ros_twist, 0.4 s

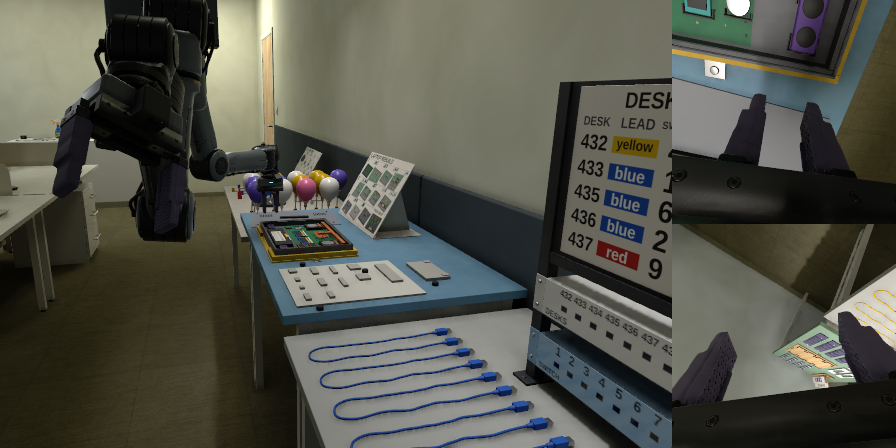R -14 -707 389, -10 -67 -74, 75 43 -49, 94. L 320 601 77, 0 0 -100, -100 0 0, 34. Base. Camera 59 -1217 490, 27 93 -25, 96 -27 1

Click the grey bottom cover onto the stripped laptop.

right_twist: {linear: {x: 0.000, y: 0.000, z: 0.000}, angular: {x: 0.00, y: 0.00, z: 0.00}}
right_gripper: {position: 0.094}
left_twist: {linear: {x: 0.000, y: 0.000, z: 0.000}, angular: {x: 0.00, y: 0.00, z: 0.00}}
left_gripper: {position: 0.034}
cmd_vel: {linear: {x: 0.034, y: 0.265}, angular: {z: 0.000}}
